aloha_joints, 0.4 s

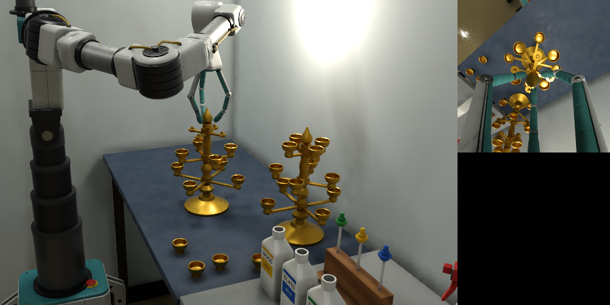R joints 81 61 -67 111 -91 104 -159, 447 -250 290, 1 0 -100, 89 46 0, 38, tips 0 -26 200, 22 13 200, -22 13 199. Torso joints 372. Base. Camera -6 -1597 719, 34 87 -35, 93 -35 2
[1.416, 1.067, -1.174, 1.929, -1.580, 1.822, -2.777, 0.22, 0.000, -0.026, 0.200, 0.022, 0.013, 0.200, -0.022, 0.013, 0.199, 0.372, 0.000, 0.000, 0.000]

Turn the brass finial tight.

[1.415, 1.068, -1.174, 1.928, -1.580, 1.821, -2.781, 0.18, 0.000, -0.021, 0.200, 0.017, 0.010, 0.200, -0.018, 0.011, 0.200, 0.372, 0.000, 0.000, 0.000]
